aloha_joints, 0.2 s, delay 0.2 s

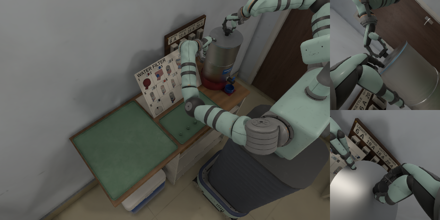R joints 108 73 -91 108 102 -80 90, 523 -217 1190, -1 1 -100, 100 -8 -1, 24, tips 12 21 104, 17 58 105, 4 58 105. L joints 64 14 -26 69 114 -73 -28, 533 -100 1138, 3 -58 -82, -4 82 -58, 58, tips 12 11 103, 13 -84 105, 6 -36 62. Torso joints 324. Base. Camera 31 680 1870, 41 -37 -83, -67 -75 0
[1.118, 0.247, -0.457, 1.204, 1.997, -1.279, -0.494, 0.72, 0.012, 0.011, 0.103, 0.013, -0.084, 0.105, 0.006, -0.036, 0.062, 1.887, 1.272, -1.582, 1.878, 1.775, -1.393, 1.563, 0.30, 0.012, 0.021, 0.104, 0.017, 0.058, 0.105, 0.004, 0.058, 0.105, 0.324, 0.000, 0.000, 0.000]

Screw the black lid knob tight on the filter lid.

[1.122, 0.245, -0.463, 1.195, 1.993, -1.283, -0.494, 0.53, 0.012, 0.011, 0.103, 0.015, -0.074, 0.107, 0.006, -0.036, 0.061, 2.079, 1.049, -1.814, 1.749, 2.016, -1.797, 2.401, 0.12, 0.015, 0.038, 0.099, 0.017, 0.046, 0.102, 0.004, 0.052, 0.103, 0.324, 0.000, 0.000, 0.000]
